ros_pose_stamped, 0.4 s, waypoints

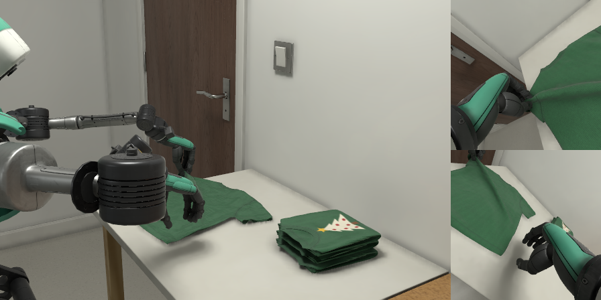R 467 -132 76, 8 0 -100, 98 16 8, 38, tips 15 20 124, 21 73 126, 4 73 126, -13 74 122, -27 76 109. L 675 229 38, 7 0 -100, -100 -4 -7, 0, tips 14 -37 125, 22 -52 126, 2 -51 126, -12 -47 122, -27 -49 110. Base. Camera -24 -1119 593, 51 81 -30, 85 -53 1
right_pose: {position: {x: 0.4675, y: -0.1315, z: 0.0755}, orientation: {x: 0.647, y: 0.761, z: 0.024, w: 0.031}}
right_gripper: {position: 0.0377}
right_thumb: {thumb_x: 0.0150, thumb_y: 0.0204, thumb_z: 0.1243}
right_index: {index_x: 0.0207, index_y: 0.0728, index_z: 0.1257}
right_middle: {middle_x: 0.0043, middle_y: 0.0734, middle_z: 0.1255}
right_ring: {ring_x: -0.0126, ring_y: 0.0738, ring_z: 0.1216}
right_little: {little_x: -0.0273, little_y: 0.0758, little_z: 0.1090}
left_pose: {position: {x: 0.6749, y: 0.2290, z: 0.0381}, orientation: {x: -0.722, y: 0.691, z: -0.024, w: 0.024}}
left_gripper: {position: 0.0000}
left_thumb: {thumb_x: 0.0142, thumb_y: -0.0373, thumb_z: 0.1248}
left_index: {index_x: 0.0222, index_y: -0.0524, index_z: 0.1262}
left_middle: {middle_x: 0.0022, middle_y: -0.0514, middle_z: 0.1262}
left_ring: {ring_x: -0.0125, ring_y: -0.0470, ring_z: 0.1219}
left_little: {little_x: -0.0271, little_y: -0.0487, little_z: 0.1096}
base: {forward: 0.0000, left: 0.0000, turn_left: 0.000}

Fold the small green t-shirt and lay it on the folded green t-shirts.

right_pose: {position: {x: 0.5132, y: -0.1394, z: 0.1025}, orientation: {x: 0.644, y: 0.764, z: 0.030, w: 0.029}}
right_thumb: {thumb_x: 0.0148, thumb_y: 0.0197, thumb_z: 0.1242}
right_index: {index_x: 0.0207, index_y: 0.0731, index_z: 0.1254}
right_middle: {middle_x: 0.0044, middle_y: 0.0726, middle_z: 0.1255}
right_ring: {ring_x: -0.0122, ring_y: 0.0733, ring_z: 0.1212}
right_little: {little_x: -0.0272, little_y: 0.0760, little_z: 0.1090}
left_pose: {position: {x: 0.6775, y: 0.2513, z: 0.0359}, orientation: {x: -0.722, y: 0.691, z: -0.023, w: 0.024}}
left_thumb: {thumb_x: 0.0196, thumb_y: -0.0750, thumb_z: 0.1054}
left_index: {index_x: 0.0189, index_y: -0.0311, index_z: 0.1162}
left_middle: {middle_x: 0.0048, middle_y: -0.0393, middle_z: 0.1196}
left_little: {little_x: -0.0270, little_y: -0.0487, little_z: 0.1096}
base: {forward: 0.0002, left: 0.0003, turn_left: 0.000}
